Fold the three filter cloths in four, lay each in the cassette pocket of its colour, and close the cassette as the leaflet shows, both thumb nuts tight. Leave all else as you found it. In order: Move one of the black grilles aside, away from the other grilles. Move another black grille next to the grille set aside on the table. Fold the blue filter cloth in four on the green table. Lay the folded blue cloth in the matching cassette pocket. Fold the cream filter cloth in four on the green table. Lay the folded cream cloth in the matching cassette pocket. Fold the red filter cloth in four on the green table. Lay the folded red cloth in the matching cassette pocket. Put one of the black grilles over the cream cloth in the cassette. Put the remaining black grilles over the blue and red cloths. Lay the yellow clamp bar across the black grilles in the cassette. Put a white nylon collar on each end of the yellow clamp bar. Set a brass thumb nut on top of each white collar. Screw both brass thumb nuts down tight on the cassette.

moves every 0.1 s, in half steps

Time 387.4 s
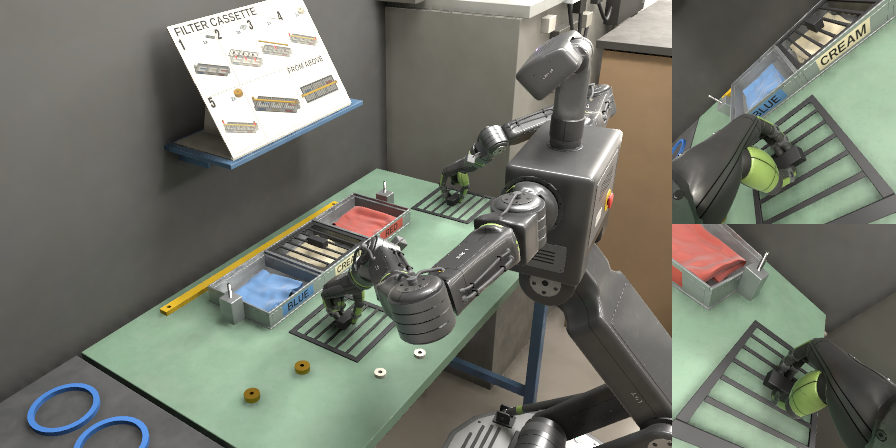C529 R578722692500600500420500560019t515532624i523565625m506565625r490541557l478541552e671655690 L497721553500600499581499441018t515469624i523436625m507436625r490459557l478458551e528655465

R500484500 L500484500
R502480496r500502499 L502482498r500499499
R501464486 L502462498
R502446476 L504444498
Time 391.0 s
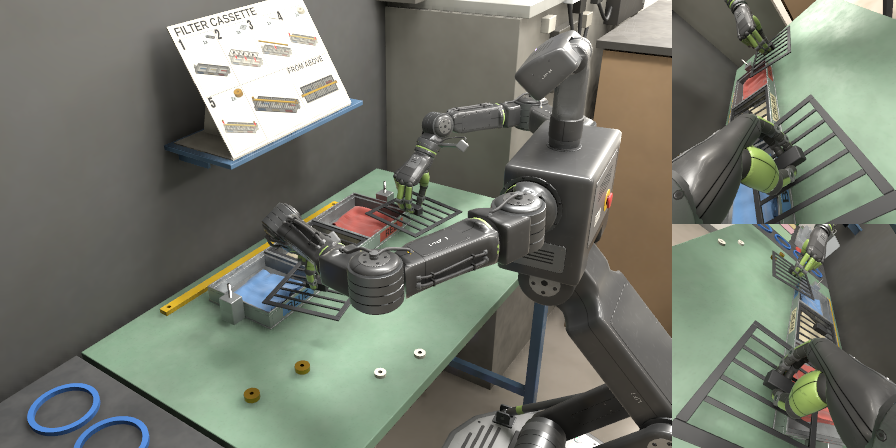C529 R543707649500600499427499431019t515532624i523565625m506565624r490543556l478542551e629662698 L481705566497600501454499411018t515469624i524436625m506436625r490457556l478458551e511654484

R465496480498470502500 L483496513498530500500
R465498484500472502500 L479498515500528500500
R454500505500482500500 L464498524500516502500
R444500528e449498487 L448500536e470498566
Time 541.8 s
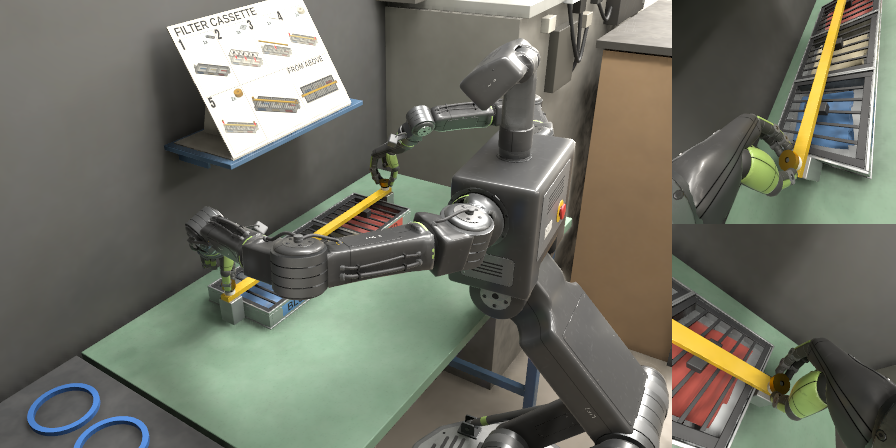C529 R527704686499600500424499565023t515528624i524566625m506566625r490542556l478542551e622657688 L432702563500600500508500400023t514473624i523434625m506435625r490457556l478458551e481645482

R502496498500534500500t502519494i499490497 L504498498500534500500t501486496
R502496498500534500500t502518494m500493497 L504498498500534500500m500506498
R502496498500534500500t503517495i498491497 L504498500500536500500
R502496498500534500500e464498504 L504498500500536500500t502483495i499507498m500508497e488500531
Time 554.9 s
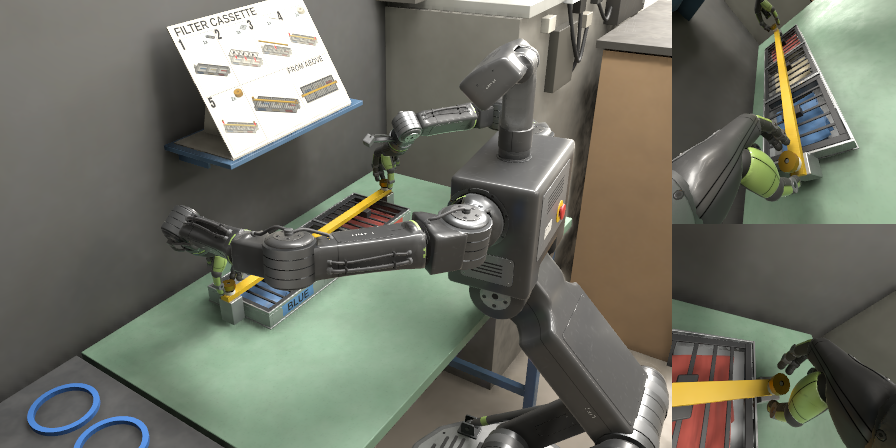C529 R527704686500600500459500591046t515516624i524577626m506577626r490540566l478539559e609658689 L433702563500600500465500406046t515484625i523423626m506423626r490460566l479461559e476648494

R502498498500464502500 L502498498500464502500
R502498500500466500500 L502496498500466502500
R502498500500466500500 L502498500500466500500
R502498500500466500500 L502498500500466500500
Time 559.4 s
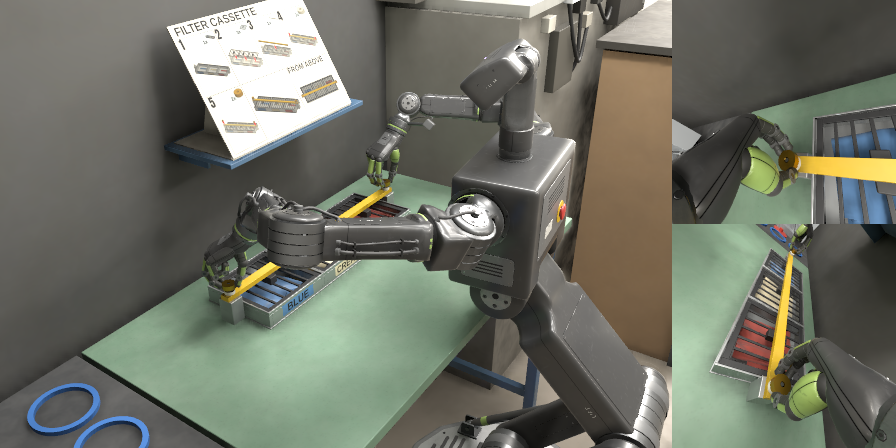C529 R527704686500600500420500440022t515527624i524564625m506566625r490540560l479540555e618658689 L433702563500600499599500486023t516472624i524435625m506434624r490460559l479460554e480636488

R502496500500536502500t502518495i498491498m500490497l500500498 L500498498500536500500t501479493i498508498m500509497r500499498l500499498
R502496500500534502500t502516496i498492498m500491497r500501498l500501498 L500498498502534500500t501480494
R502496500500534500500t502515496i498492498l500501498 L500498498502534500500i499508498m500508498r500499498l500499499e509502479
R500496500500534500500t502513497i498493498m500492497 L500498498500536500500t501480494r499499499l500499499
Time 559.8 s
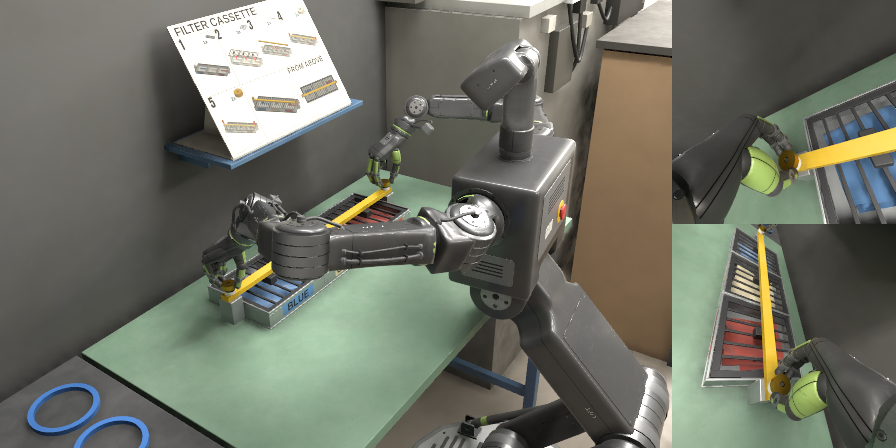C529 R527704686500600499407499463023t515527624i524564626m506567625r490540558l479541552e623657688 L433702563500600500592500460024t516473624i523435625m506434625r491459557l479459552e482637483

R500496500500536500500t501512497m500493498r499501499l500501499 L500498498500536500500t501481494i499508498r499499499
R502496500500536500500t501511497i499494498 L500498498500534500500i499507498m500507497r499499499
R502496500500534500500t500511497m500494498r500501499 L500498498502534500500t500482495r500498499
R502496500500534500500t500510497r500502499 L500498500502534500500m500506497
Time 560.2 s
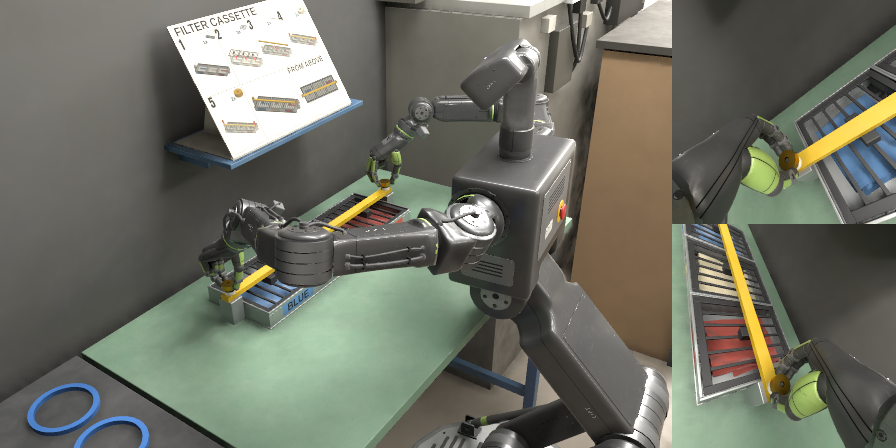C529 R527704686500600499401499489024t515527624i524564625m506567626r490541557l478542551e626657687 L433702563499600500578500438024t516473624i524434625m506434625r490458556l478459551e483639480

R502496500500534500500t500511497 L502498500500536498500
R502496500500536500500t501513497i499493498m500492497 L500498500500536498500t500480494m500507498
R502496500500536500500t501515496i498492498m500491497e502490502 L500498500500534500500
R502496500500534500500t501516496 L502498500502534500500t500478493i499508497m500508497e500508498
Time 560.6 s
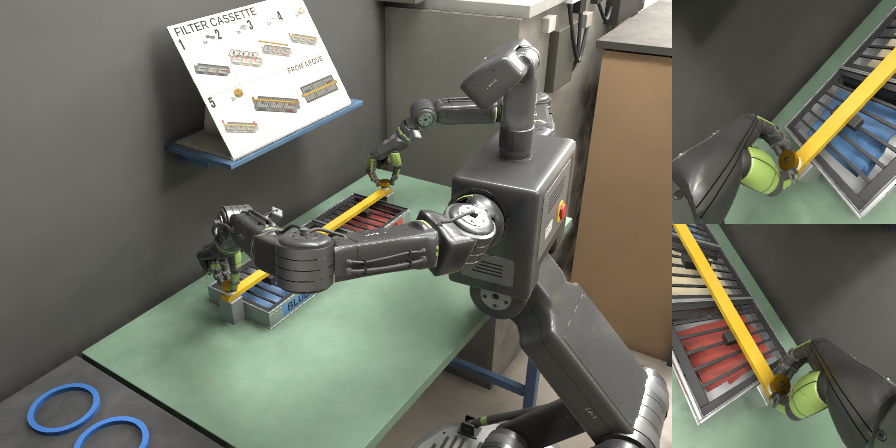C529 R527704686499600499401499515023t515527624i524564625m506566626r490543556l478542551e627656687 L433702563500600499560500420024t516473624i524435625m506434625r490457556l478459551e483641479

R502496500500534500500 L502498500502536500500
R502496500500536500500t501515496m500491496 L500498500500536500500
R502496500500536500500 L502498500500534500500
R502496500500534500500t501513497i499493498m500492497 L502498500500534500500t501476492i499509498m499509497
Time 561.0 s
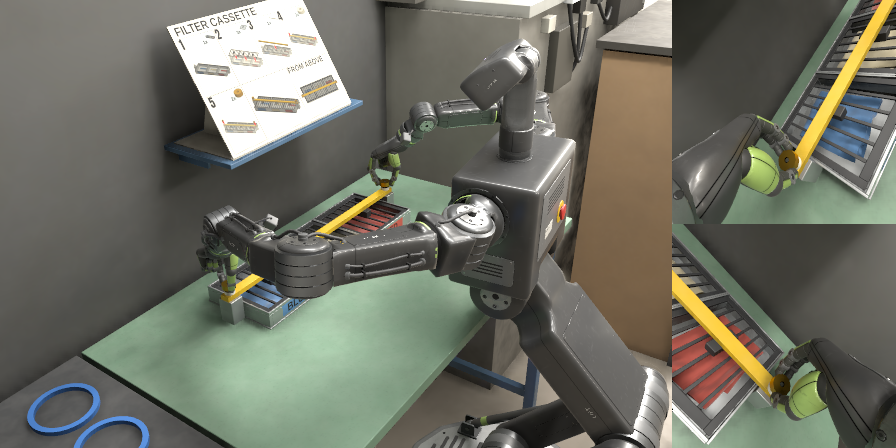C529 R527704686499600500407499537023t515527624i524564626m506566626r490543556l478542551e626655688 L433702563499600500540500408024t515473624i524435625m506434624r490457556l478459551e482643479

R504496500500534500500t501512497m500493497 L502498500500536500500
R504496500500534500500 L502498500500536500500t501475492
R502496500500534498500t500511497 L502498502500536498500t501476492
R502496498500536498500 L502500502500534498500e488504525
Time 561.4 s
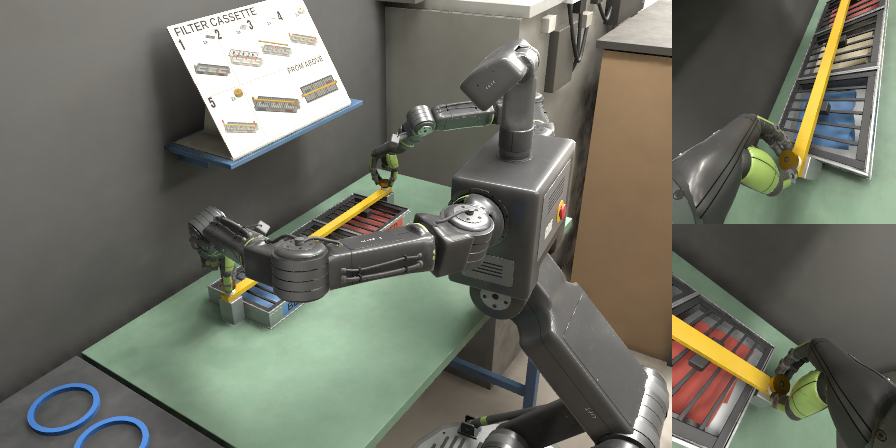C529 R527704686499600500422500562024t515527624i524565626m506567625r490543556l478542551e622656688 L433702563499600500511500401023t516472624i524434625m506434625r490457556l478459551e481646482

R504496498500536500500 L502500502500534500500t500478493
R504496500500534500500 L502498502500536500500t500479493i498508497m500508497
R504496500500534500500t501512497m500492497 L502498502500536498500
R504496498500534500500 L502500502500536498500t500480494i499507498m500507498
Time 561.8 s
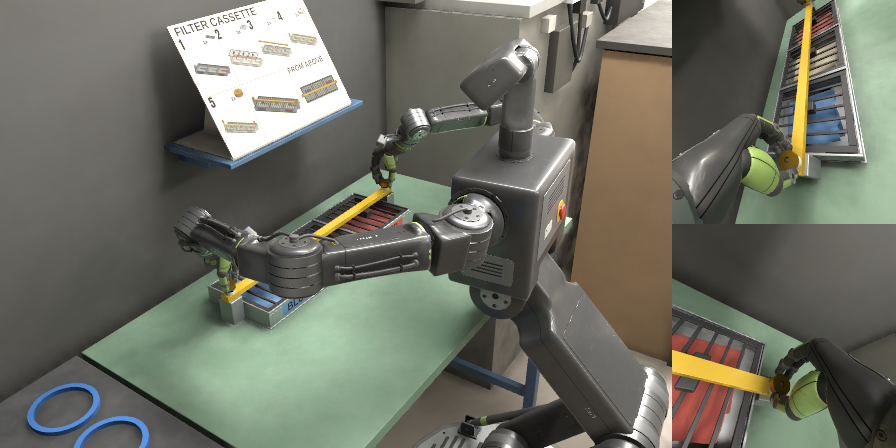C529 R526704686499600500438499578024t515527624i524565626m506567625r490543556l478542551e616656689 L432702563499600500489500401023t516473624i524434625m506434624r490457556l478459551e478647487

R504496498500534498500t501513497 L504498502500536500500t500479493i499508498m500508497
R504498498500534498500 L504498502500534500500t500477493i499509498
R504496498500534500500t500512497 L504498502500534500500
R504496498500534500500 L504498502500536498500
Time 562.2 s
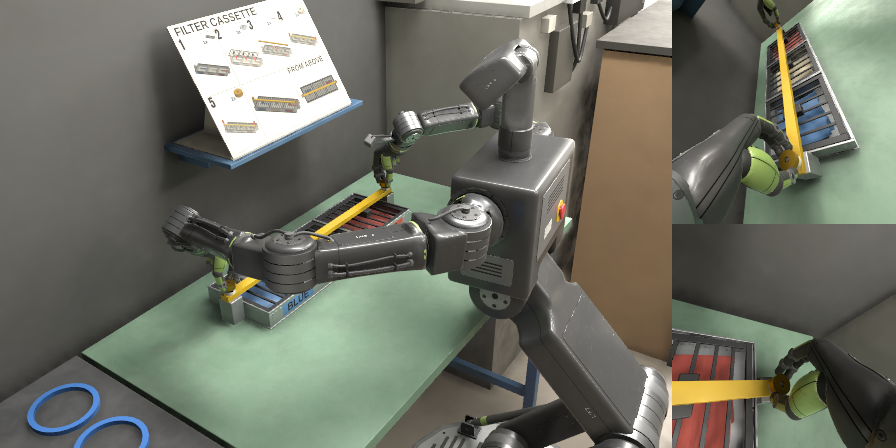C529 R527704686499600501463499593023t515527624i524565626m507567625r490543556l478542551e609657689 L432702563499600501461500408023t516473624i524434625m506434624r490457556l478459551e476649493

R504498498500528498500 L504498502500528498500t499478493
L504498502500514500500
R504496498 Lt499480493
hold
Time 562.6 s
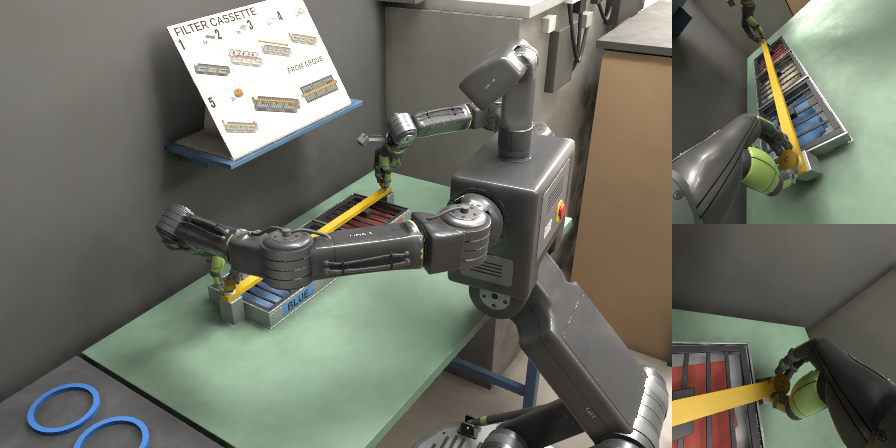C529 R526704686499600501475499597023t515527624i524565626m507567625r490543556l478542551e605658689 L432702563499600501449501414023t516473624i524434625m506434625r490457556l478459551e475650497

hold
Rt500505499i499496499m500496499 Lt499490498i499504499m500504499
R504496498498500500500t500501500i500500501m500499500 Lt500500501i500499500m500500501
Rt500498500i500502500m500502500 Lt500502500i500498500m500498500
Rt500496500i500504500m500504500 Lt500503500i500496500m500496500
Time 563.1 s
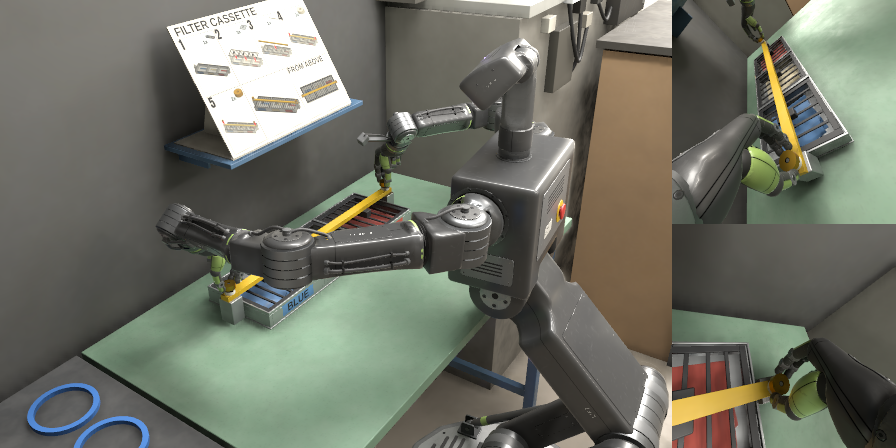C529 R527704686499600500476499597027t515526624i525567626m507569626r490543556l478542551e606658689 L432702563499600501449500414028t516476625i524433625m506433625r490457556l478459551e475650497

Rt500490500i500511499m500510499r500499502l500499501 Lt499509499i500490500m500489500r500501502l500501501
Rt500490500i499513499m500510499r500500504l500500503 Lt499510499r500500504l501503503
Rt500493500i499509499m500505499r500499503l500499503 Lt499507500r500501504l500502505
Rt500498500i499502500r500498506l501498506 Lt500502500r500502506
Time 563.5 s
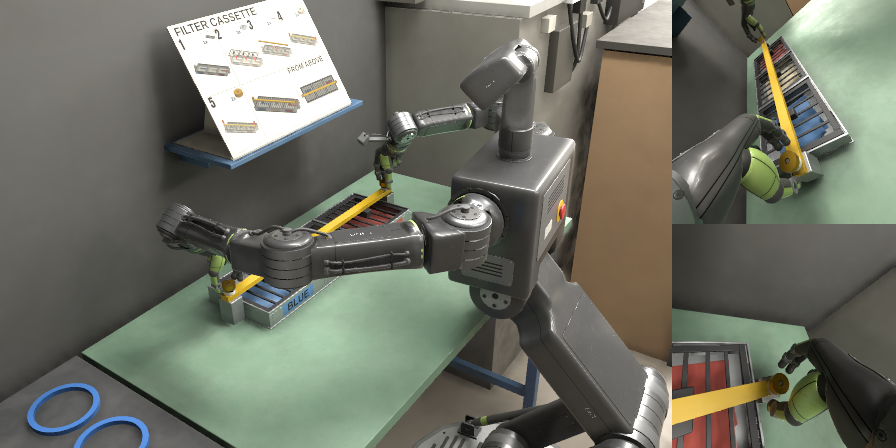C529 R527704686499600500475500597048t515516624i524579625m507578625r490542560l478541554e606658689 L433702563500600501449500414047t515485624i524423625m506423625r490458560l478461555e475650498

Rr500498505 Li500499500r500502505l500500502
Ri500498500r500500503l500500503 Lt500499500r500500503l501500502
Rr500500502l500500502 Lr500500502
R502500500r500500502 L502500500r500500502
R502500500500492500500 L502500500500492500500l500500502e502492496
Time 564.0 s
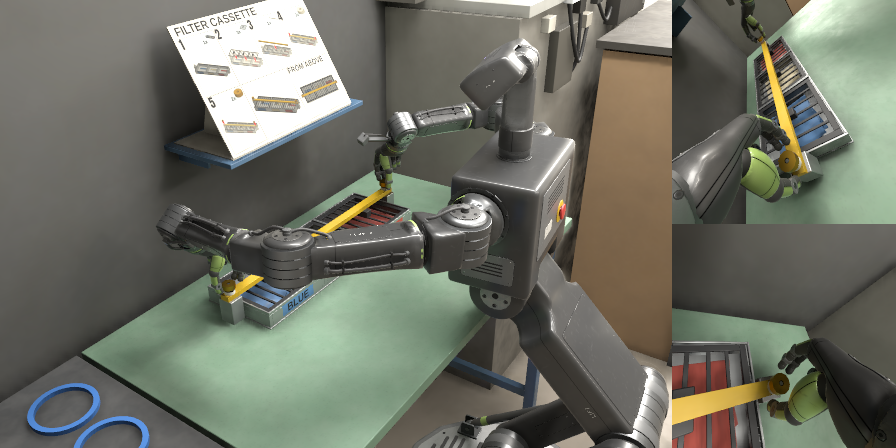C529 R527704686500600500475500597046t515516625i524577625m507578625r490541564l478539559e606658689 L433702563500600501449500414046t515484624i524423625m506423625r490459564l479461557e475650498

R502498500500478500500 L502498500500478500500
R502496498500468500500 L502496498500468500500
R504496498500466500500 L502496498500466500500l500500501
R502498500500466500500 L502496498500466502500
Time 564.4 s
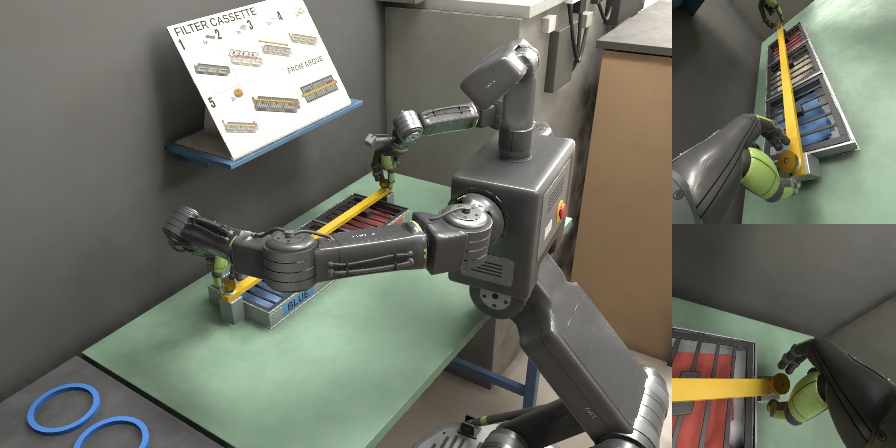C529 R527704686500600500456500590046t515516625i524577625m507578625r490541566l478539559e611658689 L433702563500600500468500405046t515484624i524423625m506423625r490459566l479461559e476648492

R502498500500466500500 L502498500500466502500
R502498500500464502500e534490498 L502498500500466500500
R502498500500464502500 L502498500500466500500
R502498500500466502500 L502498498500464502500
